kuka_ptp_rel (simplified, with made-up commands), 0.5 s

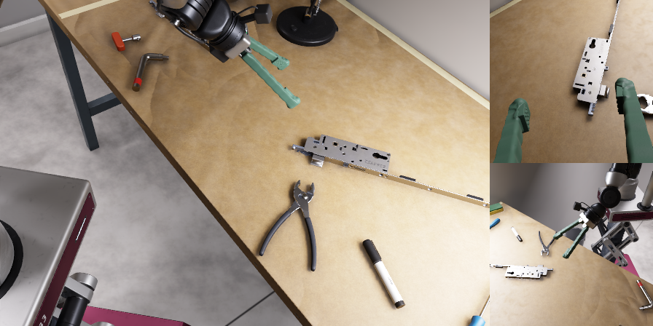R joints -58 35 0 112 83 -32 130, 470 453 181, 70 17 -70, 25 -97 2, 96. Torso joints 306. Camera 443 -249 799, -3 62 -78, 99 14 7

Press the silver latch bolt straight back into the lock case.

PTP_REL {A1 -4.26, A2 14.67, A3 -3.39, A4 -13.14, A5 8.42, A6 -13.30, A7 8.49}
